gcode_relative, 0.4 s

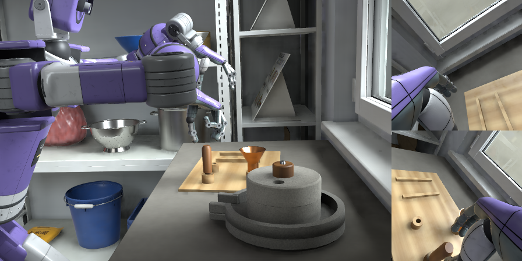R 462 55 136, -1 0 -100, 94 34 -1, 44, tips 15 18 124, 24 76 125, 6 76 125, -10 40 66. L 517 302 243, -1 0 -100, -100 0 1, 92, tips 15 7 124, 21 -101 125, 4 -100 125, -12 -101 121. Base. Camera 387 -1031 373, 4 98 -20, 100 -6 -5

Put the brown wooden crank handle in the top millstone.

T1 G91 G1 X1.3 Y-1.1 Z-20.2 A0.0 B-0.5 C0.0 S32.6
T1 M100 (thumb) -0.1 6.3 0.0
T1 M100 (index) 0.1 -5.1 -0.6
T1 M100 (middle) 0.0 -5.2 -0.1
T2 G91 G1 X0.0 Y0.0 Z0.0 A0.0 B0.0 C0.0 S92.6
